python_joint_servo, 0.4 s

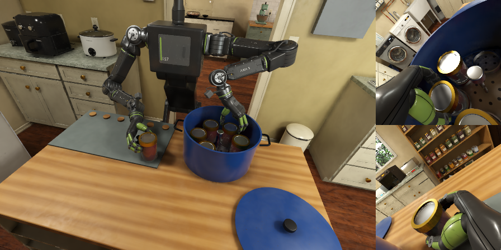R joints 24 27 -52 105 -17 -36 133, 534 -1 77, 43 85 -31, 89 -46 -1, 61, tips 14 10 124, 23 86 126, 6 86 125, -10 40 59, -21 40 54. L joints 104 62 -120 132 58 -100 136, 378 329 110, -1 1 -100, -41 -91 -1, 65, tips 14 -7 124, 24 -87 125, 6 -86 125, -10 -43 56, -22 -42 51. Torso joints 466. Base. Camera 1049 237 596, -79 -12 -60, -18 98 5
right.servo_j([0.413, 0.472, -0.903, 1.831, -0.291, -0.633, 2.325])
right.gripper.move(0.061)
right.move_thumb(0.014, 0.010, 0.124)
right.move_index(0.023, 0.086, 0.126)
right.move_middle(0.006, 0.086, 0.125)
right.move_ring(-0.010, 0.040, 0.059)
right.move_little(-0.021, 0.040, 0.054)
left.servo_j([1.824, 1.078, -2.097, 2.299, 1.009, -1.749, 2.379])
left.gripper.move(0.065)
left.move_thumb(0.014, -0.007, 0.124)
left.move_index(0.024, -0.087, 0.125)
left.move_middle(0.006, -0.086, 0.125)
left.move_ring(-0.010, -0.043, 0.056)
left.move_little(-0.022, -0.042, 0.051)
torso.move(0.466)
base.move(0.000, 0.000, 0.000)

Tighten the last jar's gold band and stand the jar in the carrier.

right.servo_j([0.270, 0.374, -0.874, 1.999, -0.526, -0.927, 2.368])
right.gripper.move(0.046)
right.move_thumb(0.017, 0.036, 0.120)
right.move_index(0.023, 0.075, 0.124)
right.move_middle(0.006, 0.071, 0.122)
right.move_ring(-0.011, 0.042, 0.056)
right.move_little(-0.021, 0.041, 0.051)
left.servo_j([1.851, 1.082, -2.075, 2.305, 1.052, -1.777, 2.377])
left.gripper.move(0.085)
left.move_thumb(0.015, 0.006, 0.124)
left.move_index(0.024, -0.099, 0.125)
left.move_middle(0.006, -0.098, 0.125)
left.move_ring(-0.010, -0.041, 0.060)
left.move_little(-0.021, -0.040, 0.054)
